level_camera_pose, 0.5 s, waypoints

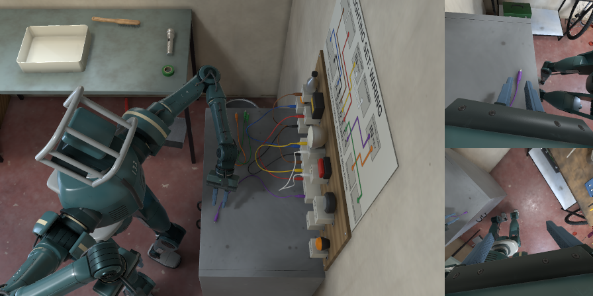R -254 1081 264, 0 100 0, -47 0 -88, 110. L -27 1450 652, -15 81 -57, -97 0 26, 25. Base. Camera 2421, -1 85 52, 100 1 0
R436770316500600500453500412110 L493862413485581443403500526025 B500500500

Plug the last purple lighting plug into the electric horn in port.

R437770316 L491866409484581443404500527025
